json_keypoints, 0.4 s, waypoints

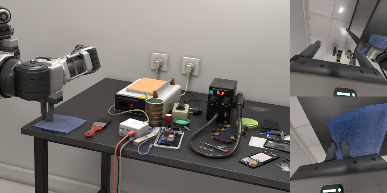R 495 4 765, 0 -1 -100, -3 -100 1, 19. L 517 212 931, 0 0 -100, 0 -100 0, 110. Camera -1005 -901 1447, 90 31 -32, 34 -94 5
{"right": {"points": [494.7, 4.4, 885.2, 495.5, 23.2, 765.1, 494.3, -15.6, 765.3]}, "left": {"points": [516.7, 212.1, 1051.5, 516.7, 147.1, 931.5, 516.7, 277.1, 931.5]}}

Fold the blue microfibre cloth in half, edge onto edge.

{"right": {"points": [494.7, 4.4, 884.1, 495.4, 17.3, 764.1, 494.6, -9.2, 764.1]}, "left": {"points": [516.9, 212.2, 1051.7, 516.9, 147.1, 931.8, 516.9, 277.1, 931.7]}}
